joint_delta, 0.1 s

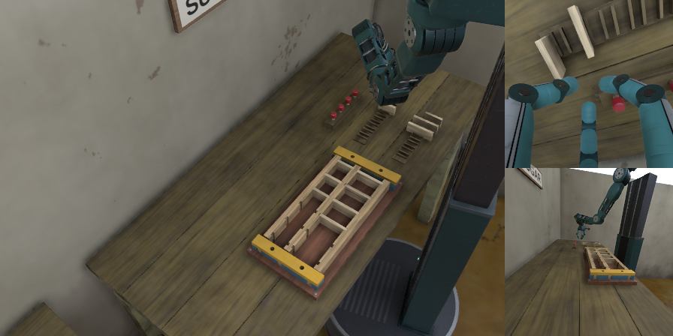R joints 59 22 78 -40 -102 -90, 238 -395 92, 2 -2 -100, 92 40 1, 29, tips 0 -23 152, 20 11 153, -20 11 153. Torso joints 842. Base. Camera 42 968 1260, 30 -57 -77, -92 -39 -7

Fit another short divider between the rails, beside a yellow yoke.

R550530435498503540501t500499500i500500500m500500500 B500500500
